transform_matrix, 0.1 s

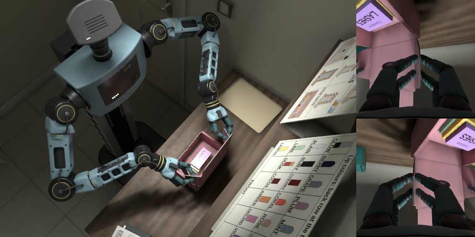R 520 -65 995, 76 35 -55, -42 91 0, 0, tips 19 -9 129, 19 3 129, -19 5 130, -19 -8 130. L 517 173 994, 76 -34 -55, 41 91 -1, 0, tips 19 11 129, 19 -1 128, -19 -4 130, -19 8 131. Base. Camera 713 -340 2151, -31 34 -89, 76 65 -1
right matrix: -0.500 -0.419 0.758 0.520 -0.229 0.908 0.351 -0.065 -0.835 0.002 -0.550 0.995; gripper: 0.000; thumb: 0.019 -0.009 0.129; index: 0.019 0.003 0.129; middle: -0.019 0.005 0.130; ring: -0.019 -0.008 0.130
left matrix: -0.509 0.406 0.759 0.517 0.219 0.914 -0.342 0.173 -0.832 -0.008 -0.555 0.994; gripper: 0.000; thumb: 0.019 0.011 0.129; index: 0.019 -0.001 0.128; middle: -0.019 -0.004 0.130; ring: -0.019 0.008 0.131
base: 0.000 0.000 0.000

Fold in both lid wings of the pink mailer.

right matrix: -0.547 -0.100 0.831 0.518 -0.057 0.995 0.082 -0.047 -0.835 -0.002 -0.550 0.995; thumb: 0.019 0.010 0.118; index: 0.019 -0.025 0.108; middle: -0.019 -0.024 0.109; ring: -0.019 0.025 0.108
left matrix: -0.544 0.078 0.835 0.517 0.041 0.997 -0.066 0.156 -0.838 -0.001 -0.546 0.994; thumb: 0.019 -0.008 0.119; index: 0.019 0.024 0.110; middle: -0.019 0.025 0.109; ring: -0.019 -0.025 0.108
